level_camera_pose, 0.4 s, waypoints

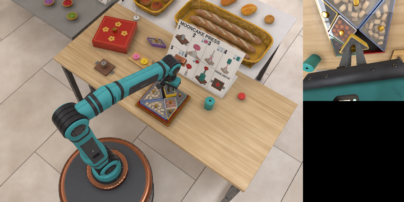R 73 1425 880, 1 100 -1, -87 1 49, 13. Base. Camera 1536, -1 87 49, 100 2 0
R518856470501600499413501549013 B500500500

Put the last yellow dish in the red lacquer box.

R515860473500600500416500555000
